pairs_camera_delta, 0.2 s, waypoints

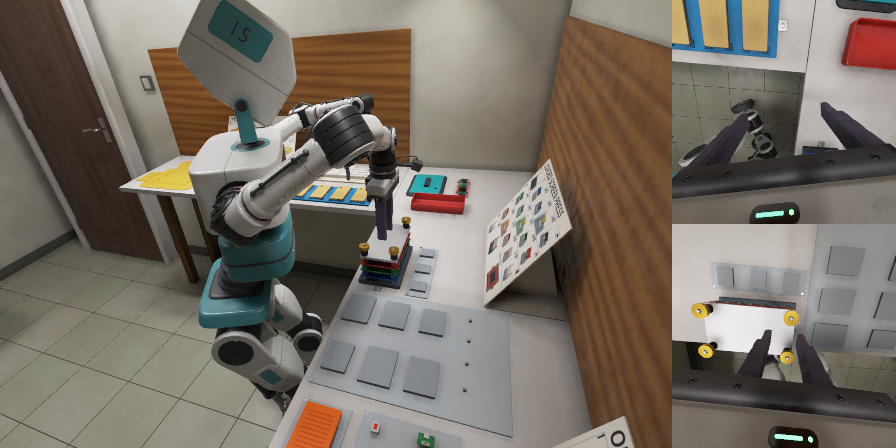R 136 18 1017, 10 86 51, -41 50 -77, 42. L 112 -177 1356, 9 86 50, 99 -1 -16, 122. Base. Camera 1516, -9 -86 -50

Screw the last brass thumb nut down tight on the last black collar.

R: position x=+0 y=+22 z=-42 rotation rx=-1.3 ry=-7.7 rz=-4.6 | L: position x=+0 y=+0 z=+0 rotation rx=+0.1 ry=+0.0 rz=+0.0 | base forward=+0 left=+0 turn_left=+0.0
